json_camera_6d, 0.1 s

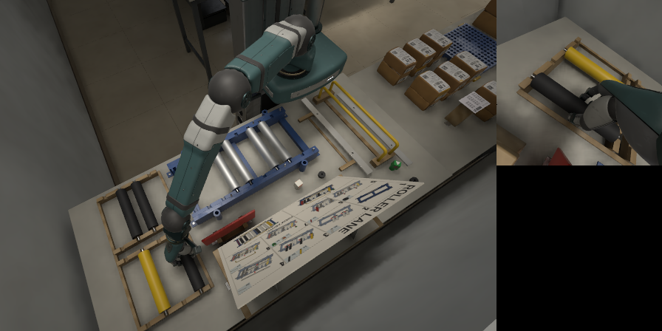R -195 301 828, 40 40 82, -80 59 10, 7, tips 22 43 123, 22 88 126, 5 42 63. Base. Camera 902, -3 -44 -90
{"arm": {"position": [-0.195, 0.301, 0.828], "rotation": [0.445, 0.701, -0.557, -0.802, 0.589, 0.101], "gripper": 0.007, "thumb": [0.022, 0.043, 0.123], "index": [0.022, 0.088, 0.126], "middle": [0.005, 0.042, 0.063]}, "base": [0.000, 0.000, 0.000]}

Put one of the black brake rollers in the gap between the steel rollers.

{"arm": {"position": [-0.195, 0.296, 0.816], "rotation": [0.439, 0.703, -0.560, -0.804, 0.585, 0.104], "gripper": 0.000, "thumb": [0.027, 0.068, 0.110], "index": [0.021, 0.068, 0.125], "middle": [0.005, 0.042, 0.063]}, "base": [0.000, 0.000, 0.000]}
